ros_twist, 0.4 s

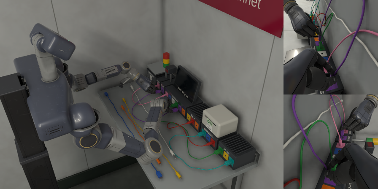R 643 88 46, 71 -4 -71, 5 100 0, 0, tips 15 38 125, 16 54 126, 6 44 69, -10 41 61, -22 40 55. L 654 302 47, 71 -4 -71, 5 100 -1, 0, tips 15 -37 125, 17 -54 126, 6 -44 69, -10 -41 61, -21 -40 55. Base. Camera -80 -1041 1091, 36 74 -57, 88 -46 -5

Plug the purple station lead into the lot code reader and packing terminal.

right_twist: {linear: {x: 0.003, y: 0.001, z: 0.001}, angular: {x: 0.01, y: -0.17, z: 0.00}}
right_gripper: {position: 0.000}
right_thumb: {thumb_x: 0.000, thumb_y: 0.000, thumb_z: 0.000}
right_index: {index_x: 0.000, index_y: 0.000, index_z: 0.000}
right_middle: {middle_x: 0.000, middle_y: 0.000, middle_z: 0.000}
right_ring: {ring_x: 0.000, ring_y: 0.000, ring_z: 0.000}
right_little: {little_x: 0.000, little_y: 0.000, little_z: 0.000}
left_twist: {linear: {x: 0.012, y: 0.000, z: -0.003}, angular: {x: -0.16, y: -0.09, z: 0.11}}
left_gripper: {position: 0.001}
left_thumb: {thumb_x: 0.000, thumb_y: 0.000, thumb_z: 0.000}
left_index: {index_x: 0.000, index_y: 0.000, index_z: 0.000}
left_middle: {middle_x: 0.000, middle_y: 0.000, middle_z: 0.000}
left_ring: {ring_x: 0.000, ring_y: 0.000, ring_z: 0.000}
left_little: {little_x: 0.000, little_y: 0.000, little_z: 0.000}
cmd_vel: {linear: {x: 0.000, y: 0.000}, angular: {z: 0.000}}
